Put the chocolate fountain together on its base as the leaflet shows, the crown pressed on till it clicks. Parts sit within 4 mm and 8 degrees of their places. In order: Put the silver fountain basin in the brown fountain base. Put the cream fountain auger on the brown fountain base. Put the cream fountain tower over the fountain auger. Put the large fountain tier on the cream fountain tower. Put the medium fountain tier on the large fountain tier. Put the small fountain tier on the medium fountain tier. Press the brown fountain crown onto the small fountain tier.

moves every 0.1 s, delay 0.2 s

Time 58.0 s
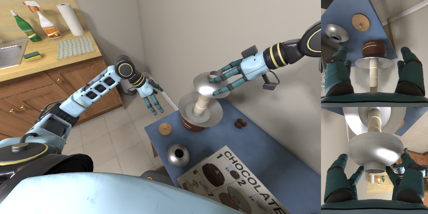C553 R557568332453579538437500422112t518434631i519566631m481534636r481467637e618560254 L497603337553585500501500600112t518566631i519434631m481434631r481566631e408585300

hold
R500506500
R500513500
R500525500
R500534500
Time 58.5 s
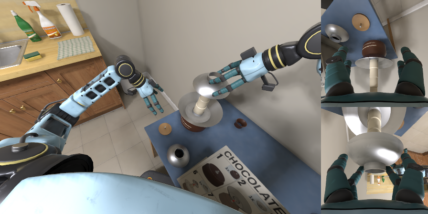C553 R557568332453580538438500422112t518434631i519566631m481534636r481467637e618560254 L497603337553585500501500600112t518566631i519434631m481434631r481566631e408585300

R500542499
R500546499
R500547499
R500547499
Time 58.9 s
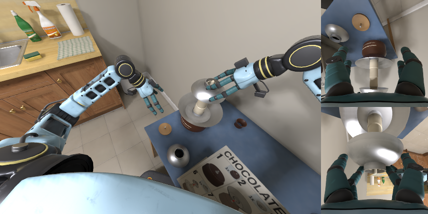C553 R557578333453580538438500422112t518434631i519566631m481534636r481467637e619564252 L497603337553585500501500600112t518566631i519434631m481434631r481566631e408585300

R500547499
R500545498
R500537498500500499500
R500529498e500506495
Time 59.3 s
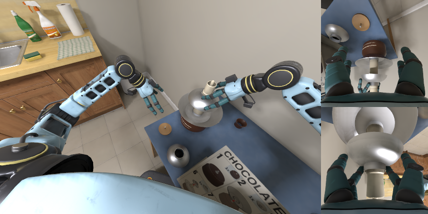C553 R557595333452579538438500422112t518434631i519566631m481534636r481467637e619570247 L497603337553585500501500600112t518566631i519434631m481434631r481566631e408585300

R500522498
R500518499
R500516499
R499514499
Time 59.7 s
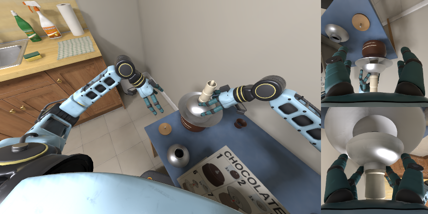C553 R557603333453580538438500422112t518434631i519566631m481534636r481467637e619572246 L497603337553585500501500600112t518566631i519434631m481434631r481566631e408585300

R499510499
hold
hold
hold
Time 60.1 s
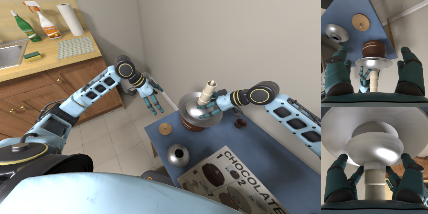C553 R557609333453580538438500422112t518434631i519566631m481534636r481467637e619574245 L497603337553585500501500600112t518566631i519434631m481434631r481566631e408585300

Rm500490499r500510499
Rm500499500r500499500
Rm500502499r500498499
Rm500504499r500496499
Rm500511496r500490496
Rm500523494r500479494
Rm500527495r500475495
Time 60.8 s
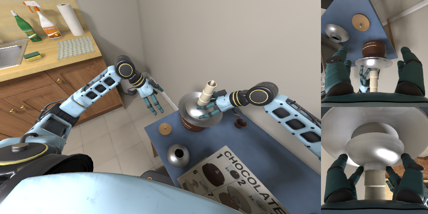C553 R557609333453580538438500422112t518434631i519566631m481537636r481465636e619574245 L497603337553585500501500600112t518566631i519434631m481434631r481566631e408585300

Rm500523497r500474496
Rm500513499r500484499
R501499498m500505500r500492500 L500498499
R507495493r500499500 L500491499
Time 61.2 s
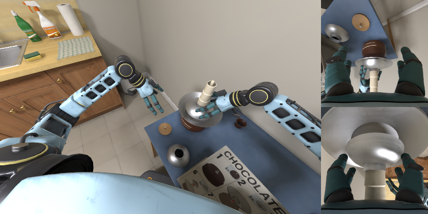C553 R557609333453580538438500422112t518434631i519566631m481562631r481441631e619574245 L497603337553585500501500600112t518566631i519434631m481434631r481566631e408585300

R514491487m500499500 L500480499500501500500
R522487481r500501500 L500465499
R527484477m500499500 L500454499
R530480474 L500454499
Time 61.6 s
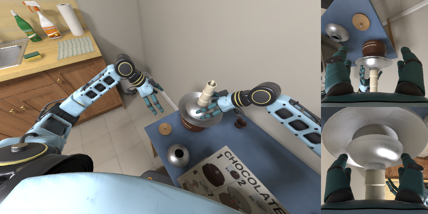C553 R559607331453580538438500422112t518434631i519566631m481567631r481434631e621572241 L497600337553585499501500600112t518566631i519434631m481434631r481566631e409584301

R528474475500501500500 L500462499
R520462480499502499500 L500475500
R510450487498503498500
R500439493497504497500
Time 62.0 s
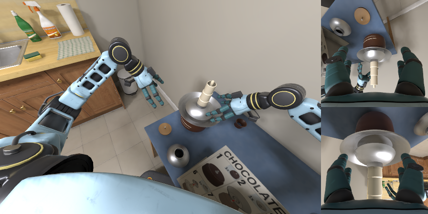C553 R567602325453580538437501422112t518434631i519566631m481566631r481434631e624567234 L497588337553585499502500600112t518566631i519434631m481434631r481566631e411580305

R494434497496505497500
R491433499496506496500e496486530 L499499499
R490435500497506497500e493483535
R492445500497505497500e494484530
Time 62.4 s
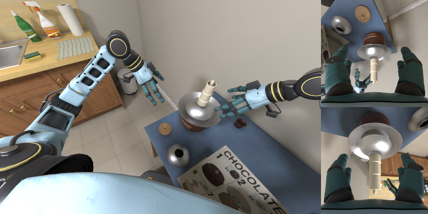C553 R569583322458582538433500425112t518434631i519566631m481566631r481434631e624562236 L498585337553585499502500600112t518566631i519434631m481434631r481566631e412579307

R494458500
R496474499
hold
hold
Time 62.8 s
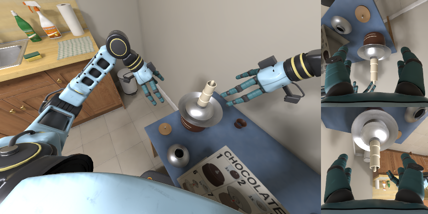C553 R567568322462584538430500429112t518434631i519566631m481566631r481434631e623558243 L498585337553585499502500600112t518566631i519434631m481434631r481566631e412579307

hold
hold
hold
R499498499e499498501 L499498499e500498500
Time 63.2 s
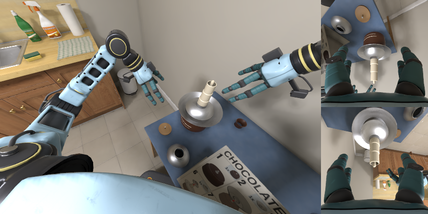C553 R567564322462585538430500429112t518434631i519566631m481566631r481434631e623557245 L498584337553585499502500600112t518566631i519434631m481434631r481566631e412579307

R499492499e499492501 L499492499e500492500
R499483499e499484502 L500483499e500484500
R499474499e499477503 L500474499e501476501
R500468499e499472504 L500468499e502471502
R500467499e499471503 L499467499e502470502
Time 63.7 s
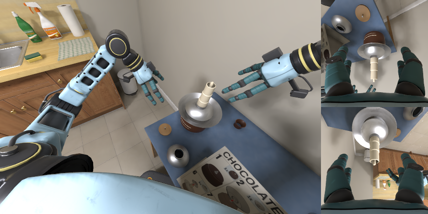C553 R567564322462585538430500429112t518434631i519566631m481566631r481434631e623557245 L498584337553585499502500600112t518566631i519434631m481434631r481566631e412580307

R500469499e499471502 L499469499e501471501
R499470499e499472502 L499470499e501472500
R499470499e499471501 L500470499e500471500
R499470499e500470501 L500470499e500471500
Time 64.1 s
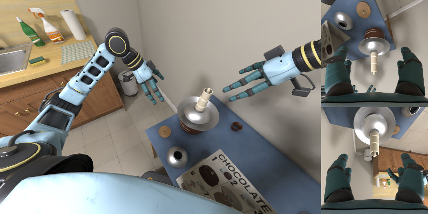C553 R567563322462585538430500429112t518434631i519566631m481566631r481434631e622556246 L497583337553585499502500600112t518566631i519434631m481434631r481566631e412579307

R499472499e500471500 L500472499e500472500
R500477498e500474498 L499478499e499475498
Re500482499 L499486499e499483498
hold
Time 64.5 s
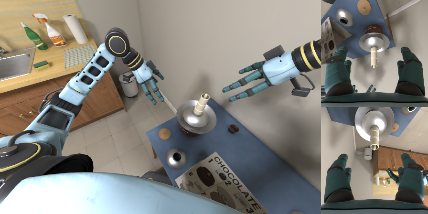C553 R567563322462585538430500429112t518434631i519566631m481566631r481434631e622557246 L498583337553585499502500600112t518566631i519434631m481434631r481566631e412580307

hold
hold
L500499499
R499499499
hold
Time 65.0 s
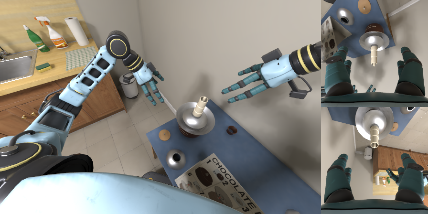C553 R567565322462585538430500429112t518434631i519566631m481566631r481434631e623557245 L497585337553585499502500600112t518566631i519434631m481434631r481566631e412579306

B500500499
B497500492
B492500478
B486501461
B481501447
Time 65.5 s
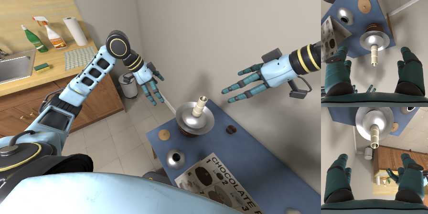C553 R567565321462585537430500429112t518434631i519566631m481566631r481434631e623557244 L498585337553585499502500600112t518566631i519434631m481434631r481566631e412579305

B477502436
B474502430
B474502427
B475502429
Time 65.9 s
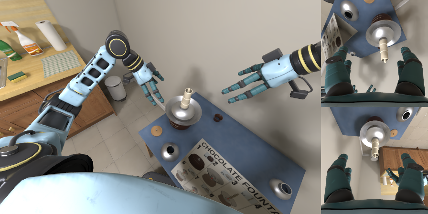C553 R567565321462585538430500429112t518434631i519566631m481566631r481434631e622557249 L497585337553585499502500600112t518566631i519434631m481434631r481566631e410579305

B477502435
B480502445
B485501458
B491500474
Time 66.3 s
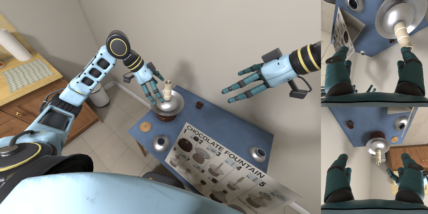C553 R567565322462585538430500429112t518434631i519566631m481566631r481434631e622557249 L498585337553585499502500600112t518566631i519434631m481434631r481566631e410579306

hold
hold
hold
hold
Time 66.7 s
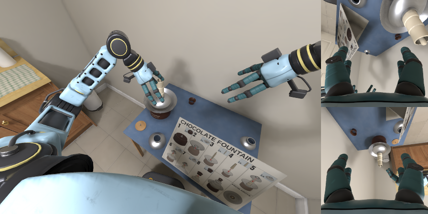C553 R567565322462585538430500429112t518434631i519566631m481566631r481434631e622557245 L498585338553585499502500600112t518566631i519434631m481434631r481566631e412579307

hold
hold
hold
hold
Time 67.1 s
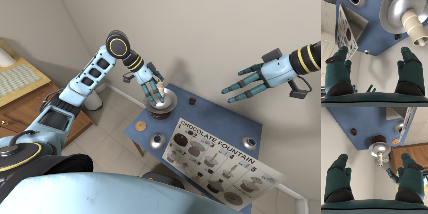C553 R567565322462585538429500429112t518434631i519566631m481566631r481434631e623557245 L498585337553585499502500600112t518566631i519434631m481434631r481566631e412579306

L498511494500501500500
L495523487500502499500
L492541478500504499500
L490554471500506499500
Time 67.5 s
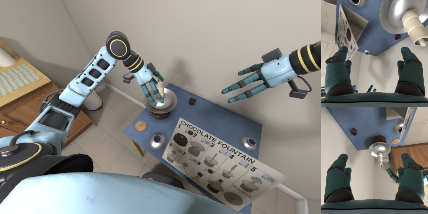C553 R567565322462585538430500429112t518434631i519566631m481566631r481434631e623557245 L497586336553585499502500600112t518566631i519434631m481434631r481566631e412579306

L488563467500507499500
L487567465500507499500
L488568465500507499500
L488570466499508499500
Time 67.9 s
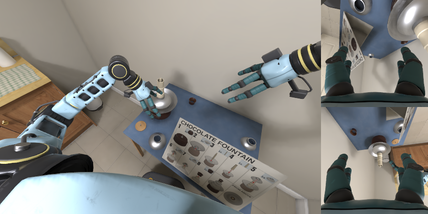C553 R567565322462585538430500429112t518434631i519566631m481566631r481434631e623557245 L495603328554584496508500600112t518566631i519434631m481434631r481566631e404584298

L490571469499508499500
L490573474499508499500
L492574479500507499500
L494574484500507499500
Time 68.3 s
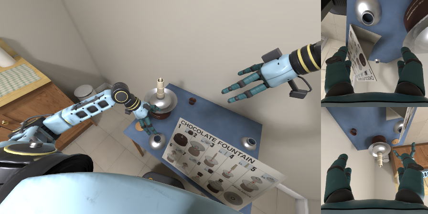C553 R567565322462585538430500429112t518434631i519566631m481566631r481434631e623557245 L492625319554583491516500599112t518566631i519434631m481434631r481566631e396587287

L496567489500506499500
L497557494500505499500
L498538496
L499520498
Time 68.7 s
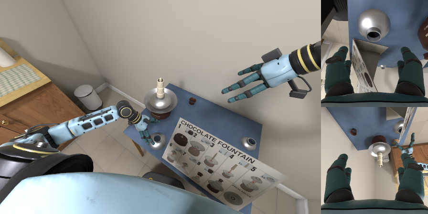C553 R567565322462585538430500429112t518434631i519566631m481566631r481434631e623557245 L490647314555582486524501597112t518566631i519434631m481434631r481566631e396592280

hold
hold
hold
hold
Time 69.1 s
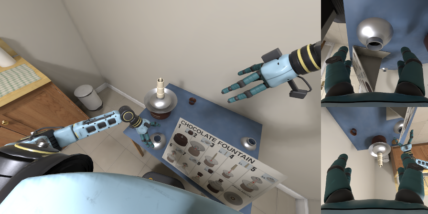C553 R567565322462585538430500429112t518434631i519566631m481566631r481434631e623557245 L490655313555582485526500597112t518566631i519434631m481434631r481566631e397594279

hold
hold
L500499500
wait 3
L500509498501501500500
L500519498
L500527498
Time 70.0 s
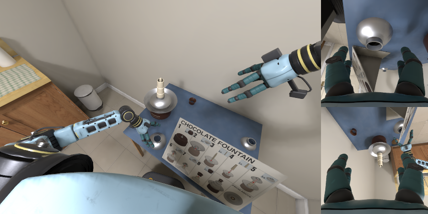C553 R567565322462585538430500429112t518434631i519566631m481566631r481434631e623557245 L490654314555582485525500597112t518566631i519434631m481434631r481566631e397594279

L499529498
L499528499
L499525499
L500518499
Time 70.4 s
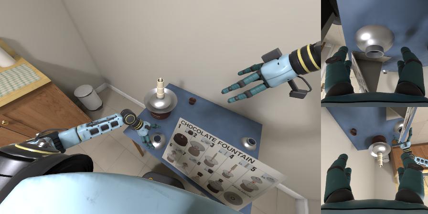C553 R567565322462585538430500429112t518434631i519566631m481566631r481434631e623557245 L490662313555582485526500596112t518566631i519434631m481434631r481566631e399597278

hold
hold
hold
hold
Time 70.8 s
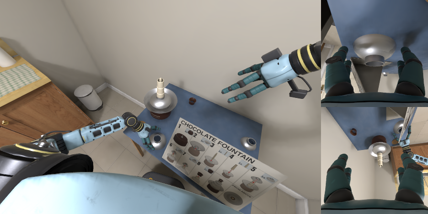C553 R567565322462585538430500429112t518434631i519566631m481566631r481434631e623557245 L490668313555582485526500596112t518566631i519434631m481434631r481566631e401599278

Lm500502499r500498499
Lm500508502r500493502
Lm500521505r500479505
Lm500521505r500479505
Lm500521503r500479503
Lm500521501r500479501
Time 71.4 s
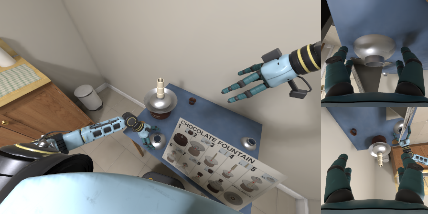C553 R567565322462585538430500429112t518434631i519566631m481566631r481434631e623557245 L490668313555582485526500596112t518566631i519434631m481446634r481555634e401599278

Lm500521500r500479500
Lm500521498r500479498
Lm500520497r500480497
Lm500520496r500480496
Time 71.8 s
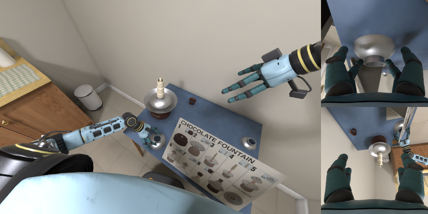C553 R567565322462585538430500429112t518434631i519566631m481566631r481434631e623557245 L490668313555582485526500596112t518566631i519434631m481469636r481532636e401599278

Lr500480496
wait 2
L499493499
L499486499
L499478499
L499473499
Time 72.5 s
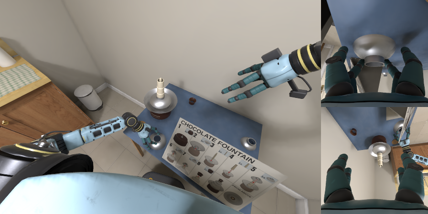C553 R567565322462585538430500429112t518434631i519566631m481566631r481434631e623557245 L490668313555582485526500596112t518566631i519434631m481469636r481531636e401599278

L499473499
L500477499
L500485499
hold
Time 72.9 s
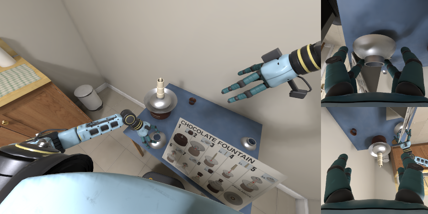C553 R567565322462585538430500429112t518434631i519566631m481566631r481434631e623557245 L489661313555583486526499597112t518566631i519434631m481469636r481531636e399596278

hold
hold
hold
L497487502500498500500
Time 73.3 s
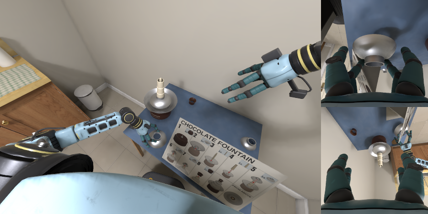C553 R567565322462585538430500429112t518434631i519566631m481566631r481434631e623557245 L490657313555582486526500597112t518566631i519434631m481469636r481531636e398595279

L494473505500495500500
L489455508500492500500
L487441511500489499500
L485432513500487499500
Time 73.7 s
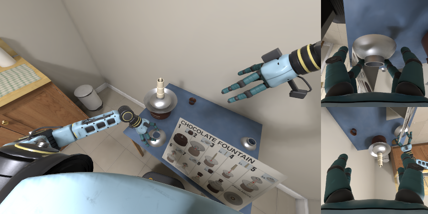C553 R567565322462585538430500429112t518434631i519566631m481566631r481434631e623557245 L489653314555583487523500597112t518566631i519434631m481469636r481531636e397594279

L484427514500486499500
L484425514499486500500
L486425516499486500500
L489427521499486500500
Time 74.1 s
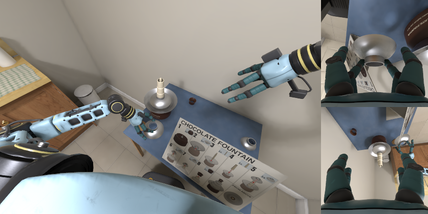C553 R567565322462585538430500429112t518434631i519566631m481566631r481434631e623557245 L484632319557582496509499600112t518566631i519434631m481469636r481531636e390583280

L494428527499485499500
L499432535500485499500
L505435541500485499500
L511441548500485499500
